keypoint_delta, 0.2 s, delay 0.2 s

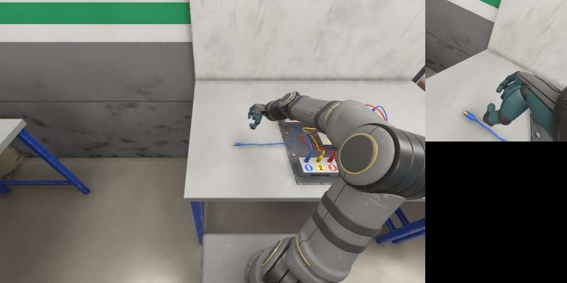R 141 521 532, -39 92 0, -1 0 100, 18, tips 14 19 91, 14 60 92, 5 37 63. Base. Head 0 50. Camera 653, 0 77 64, 100 0 0

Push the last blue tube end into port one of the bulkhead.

R535564501453473493453473502t500500500i500501501m500500500 B500500500
